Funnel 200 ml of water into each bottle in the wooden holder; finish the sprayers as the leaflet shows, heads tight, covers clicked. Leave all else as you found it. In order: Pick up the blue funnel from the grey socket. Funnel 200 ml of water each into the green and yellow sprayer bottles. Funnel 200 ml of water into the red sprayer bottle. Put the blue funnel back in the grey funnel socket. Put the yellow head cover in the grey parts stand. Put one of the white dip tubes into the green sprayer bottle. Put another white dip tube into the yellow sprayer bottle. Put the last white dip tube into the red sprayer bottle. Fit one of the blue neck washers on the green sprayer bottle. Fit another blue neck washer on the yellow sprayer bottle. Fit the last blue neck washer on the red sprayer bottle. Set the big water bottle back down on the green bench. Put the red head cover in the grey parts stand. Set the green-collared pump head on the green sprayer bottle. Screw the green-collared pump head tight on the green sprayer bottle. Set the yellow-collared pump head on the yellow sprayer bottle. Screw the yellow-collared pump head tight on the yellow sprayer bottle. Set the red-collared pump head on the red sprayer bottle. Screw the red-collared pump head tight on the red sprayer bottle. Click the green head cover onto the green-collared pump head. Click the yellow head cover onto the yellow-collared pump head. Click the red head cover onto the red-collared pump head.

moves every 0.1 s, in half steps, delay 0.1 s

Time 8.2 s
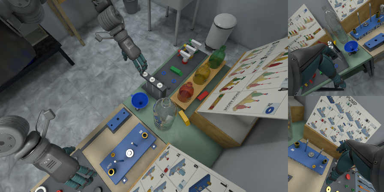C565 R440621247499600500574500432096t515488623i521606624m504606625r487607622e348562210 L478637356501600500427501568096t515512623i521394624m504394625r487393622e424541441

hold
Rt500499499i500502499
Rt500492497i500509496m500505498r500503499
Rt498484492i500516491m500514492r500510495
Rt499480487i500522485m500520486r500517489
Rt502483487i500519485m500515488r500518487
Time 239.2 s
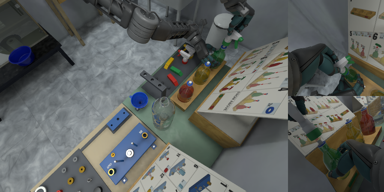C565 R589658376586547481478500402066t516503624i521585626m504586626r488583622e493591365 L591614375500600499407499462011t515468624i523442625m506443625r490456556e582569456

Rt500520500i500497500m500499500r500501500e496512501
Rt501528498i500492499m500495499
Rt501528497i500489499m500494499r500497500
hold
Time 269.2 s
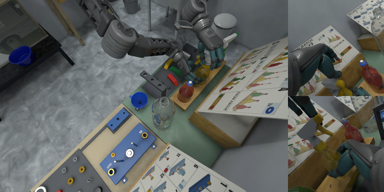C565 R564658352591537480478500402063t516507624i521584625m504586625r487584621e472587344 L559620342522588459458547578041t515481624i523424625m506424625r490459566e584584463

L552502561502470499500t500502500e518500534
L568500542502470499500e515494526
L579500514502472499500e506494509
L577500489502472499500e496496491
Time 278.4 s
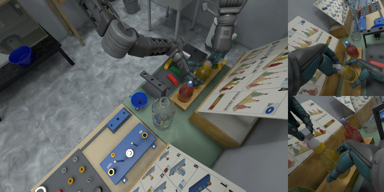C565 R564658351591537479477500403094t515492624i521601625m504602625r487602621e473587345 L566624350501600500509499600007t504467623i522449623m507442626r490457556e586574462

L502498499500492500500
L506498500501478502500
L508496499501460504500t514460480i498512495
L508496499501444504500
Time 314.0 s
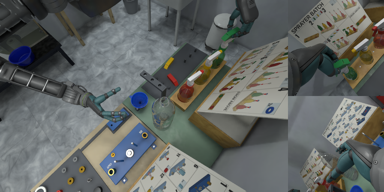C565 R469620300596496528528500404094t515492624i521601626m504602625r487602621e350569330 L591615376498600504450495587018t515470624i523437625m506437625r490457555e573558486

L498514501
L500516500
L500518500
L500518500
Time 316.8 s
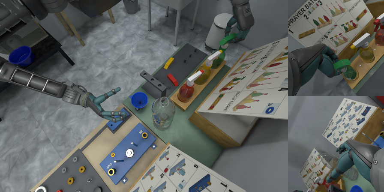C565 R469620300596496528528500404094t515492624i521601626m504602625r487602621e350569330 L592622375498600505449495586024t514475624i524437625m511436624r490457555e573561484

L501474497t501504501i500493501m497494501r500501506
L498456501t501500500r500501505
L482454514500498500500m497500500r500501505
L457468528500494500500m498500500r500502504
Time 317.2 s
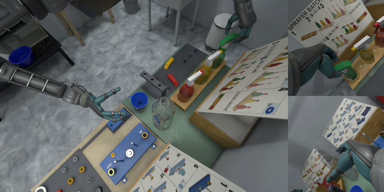C565 R469620300596496528528500404094t515492624i521601626m504602625r487602621e350569330 L592616375498600505449495586037t515480624i524428626m508428625r490458562e573559486

L434494539498488501500t500499500r500501503e494490539
L416520542498486501500
L410546533500486500500
L410560518500484500500
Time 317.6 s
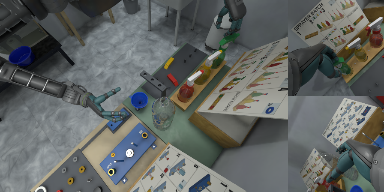C565 R469620300596496528528500404094t515492624i521601626m504602625r487602621e350569330 L577617383498600504443496582036t515478624i524428626m506428625r490460566e572559492

L412568507500484500500
L413570504500486500500
L415572503500486500500
L415572503498484501500e503526447
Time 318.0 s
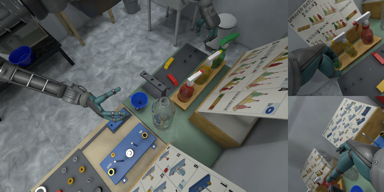C565 R469620300596496528528500404094t515492624i521601626m504602625r487602621e350569330 L560631385498600503434496575035t515478624i524428626m506428625r490460566e573565486

L415570502498484501500e502534439
L415570503500484500500e500540434
L415572503500484500500e495548429
L417572503500486500500
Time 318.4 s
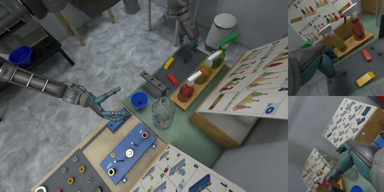C565 R469620300596496528528500404094t515492624i521601626m504602625r487602621e350569330 L542645385498600502426497567035t515478624i524428626m506428625r490460566e573573473

L425574502500488500500
L441574502499490498500
L464566501
L486552501500498500500e491526482
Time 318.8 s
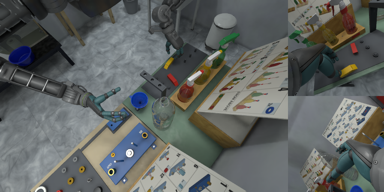C565 R469620300596496528528500404094t515492624i521601626m504602625r487602621e350569330 L528660385498600501421498561035t515478624i524428626m506428625r490460566e570584462

L498530501
hold
L500502500
hold
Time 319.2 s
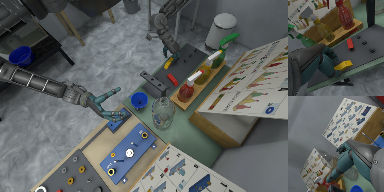C565 R469620300596496528528500404094t515492624i521601626m504602625r487602621e350569330 L527666386498600502420498560035t515478624i524428626m506428625r490460566e569586461

L502502499t500496500i500506500m500504500
L501514497498498501500
L502528493497498499500t500496500i500506500m500504500
L500536494497498499500t500496500i500506500m500504500
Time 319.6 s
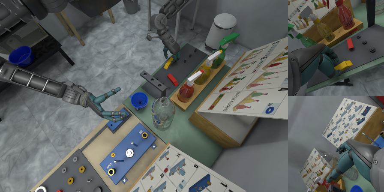C565 R469620300596496528528500404094t515492624i521601626m504602625r487602621e350569330 L528668385498600501420498560028t515475624i524433626m506431625r490460566e569588460

L499532498i500506500m500504500
L501520502t500496500i500506500m500504500
L501508502t500501500i500501499m500504500
L500502500m500504500
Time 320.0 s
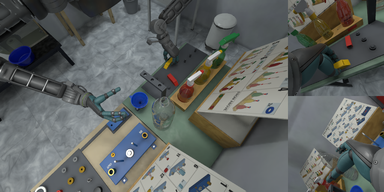C565 R469620300596496528528500404094t515492624i521601626m504602625r487602621e350569330 L528673385498600500420499559021t515473624i524438626m506436625r490460566e568590460

Lt500496499i499504499m500501500
Lt501487497i499508498m500503498r500500498
Lt502480494i498511497m500506497r500500497
Lt502478494i498511497m500508497
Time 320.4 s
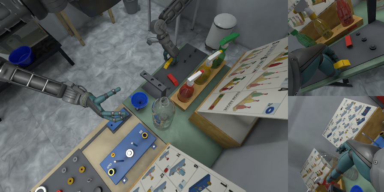C565 R469620300596496528528500404094t515492624i521601626m504602625r487602621e350569330 L528673385498600500420499559020t515473624i524439625m506437625r490460565e568590460

L500498500t502480494r500500497
L500478500i498512496r500500497e504486499
L502456499m499508496e509472501
L510430492500502500500r500500497e511462506
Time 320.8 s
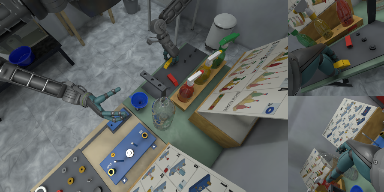C565 R469620300596496528528500404094t515492624i521601626m504602625r487602621e350569330 L527670385498600500420499559018t515471624i524439626m507437625r490460561e569588460

L520416486500504500500e513452512
L536410471500508500500e515444516
L548414459500510500500m500507497r500499498e513444516
L555418455500512500500e511444517
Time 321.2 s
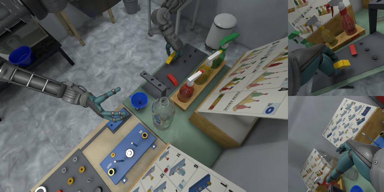C565 R469620300596496528528500404094t515492624i521601626m504602625r487602621e350569330 L533653381499600500422499562018t515472624i524439626m506438624r490460559e572577463

L555418455499512498500
L557418454499512498500r500499499
L557418454499512498500
L559420453500512500500
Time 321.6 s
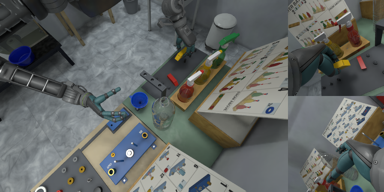C565 R469620300596496528528500404094t515492624i521601626m504602625r487602621e350569330 L544636371499600500427500569018t515472624i524439626m506438625r490458557e573568466

L558422451500514500500r499499499e501460502
Re502500499 L561428448499514498500e498462494
L564434445497512499500e496470484
Re495510504 L564444445498512501500e495480483
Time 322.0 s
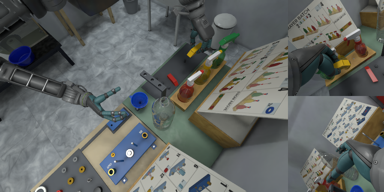C565 R469620300596496528528500404094t515492624i521601626m504602625r487602621e350568329 L555622362500600500434500575018t515472624i524439626m506438625r489457556e573561466

L560448446498512501500
L546480458499508498500
L526502474499504498500
L511512489
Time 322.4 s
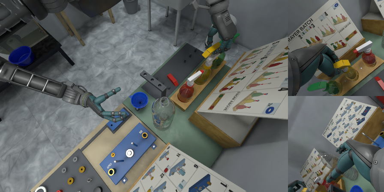C565 R469620300596496528528500404094t515492624i521601626m504602625r487602621e350569330 L567613351500600499440500580018t515472624i524439626m506438625r489457556e572559461

L505506496
hold
hold
L498504501499496503500
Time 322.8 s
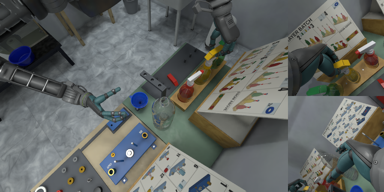C565 R469620300596496528528500404094t515492624i521601626m504602625r487602621e350569330 L568614350500600499440501580018t515472624i524439626m506438625r489457556e572559460

L498508501497492503500
L500508500495490504500
L500508500497490503500
L500508500
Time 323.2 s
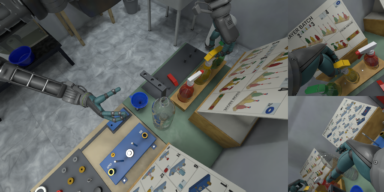C565 R469620300596496528528500404094t515492624i521601626m504602625r487602621e350569330 L568616350498600497436501577018t515472624i524439626m506438625r489457556e572561460

L498512501
L500516500
L500518500
L500518500
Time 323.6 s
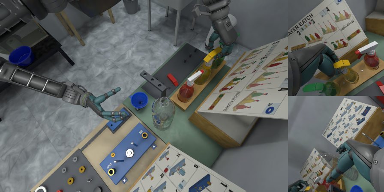C565 R469620300596496528528500404094t515492624i521601626m504602625r487602621e350569330 L568618350497600497435501576018t515472624i524439626m506438625r489457556e572562460

L498516501t504481494i498513495
L500514500
L500510500
L500506500
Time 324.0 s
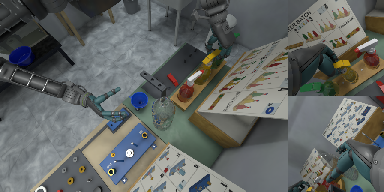C565 R469620300596496528528500404094t515492624i521601626m504602625r487602621e350569330 L568622350497600497435501576018t515472624i524440626m506438624r489457556e572563460

hold
hold
hold
Lm499506498
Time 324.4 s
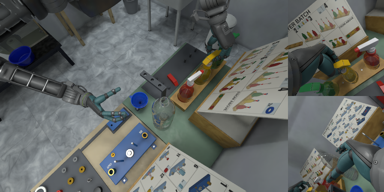C565 R469620300596496528528500404094t515492624i521601626m504602625r487602621e350569330 L568622350497600497435501576018t515472624i524440626m506438624r489457556e572563460

L498502501
hold
hold
L500506500t504470488i497519492m500512495r501500501
